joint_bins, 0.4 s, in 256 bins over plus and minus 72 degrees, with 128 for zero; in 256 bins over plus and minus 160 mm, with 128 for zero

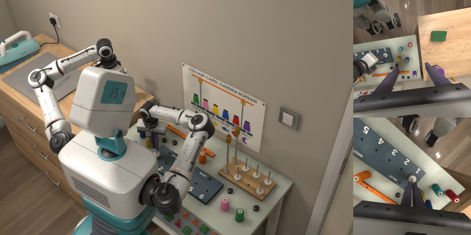R joints 101 -6 -107 84 99 -71 65, 411 102 103, 8 3 -100, -38 93 0, 6. L joints 125 58 -100 100 109 -103 34, 442 310 326, 9 -1 -100, 14 99 0, 90. Torso joints 365. Base. Camera -547 -761 1554, 57 43 -70, 56 -83 -6

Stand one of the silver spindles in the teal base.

127 128 127 128 127 129 128 1 128 128 128 128 128 128 128 179 128 128 128 128
